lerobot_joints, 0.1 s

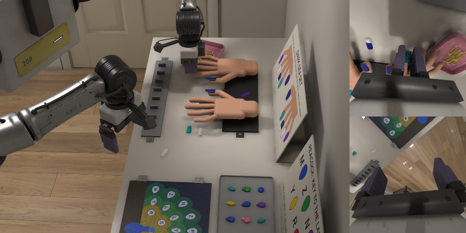R joints 95 36 -84 104 96 -98 69, 505 -142 275, 0 0 -100, 0 -100 0, 94. L joints 91 79 -116 131 73 -71 -95, 339 364 71, 0 0 -100, -50 86 0, 14. Torso joints 390. Base. Camera 1234 -853 1232, -46 58 -67, 81 58 -6
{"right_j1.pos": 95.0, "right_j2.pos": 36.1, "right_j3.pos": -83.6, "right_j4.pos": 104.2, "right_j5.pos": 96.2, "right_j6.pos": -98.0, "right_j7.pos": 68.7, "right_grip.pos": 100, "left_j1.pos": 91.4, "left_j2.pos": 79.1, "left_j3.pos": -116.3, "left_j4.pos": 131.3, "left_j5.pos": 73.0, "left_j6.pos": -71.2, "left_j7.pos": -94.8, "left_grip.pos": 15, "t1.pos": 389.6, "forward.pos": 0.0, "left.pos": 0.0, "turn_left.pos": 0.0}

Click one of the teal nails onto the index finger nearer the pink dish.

{"right_j1.pos": 95.0, "right_j2.pos": 36.1, "right_j3.pos": -83.6, "right_j4.pos": 104.2, "right_j5.pos": 96.2, "right_j6.pos": -98.0, "right_j7.pos": 68.7, "right_grip.pos": 100, "left_j1.pos": 90.9, "left_j2.pos": 78.8, "left_j3.pos": -116.3, "left_j4.pos": 130.9, "left_j5.pos": 72.8, "left_j6.pos": -70.8, "left_j7.pos": -93.3, "left_grip.pos": 8, "t1.pos": 389.6, "forward.pos": 0.0, "left.pos": 0.0, "turn_left.pos": 0.0}
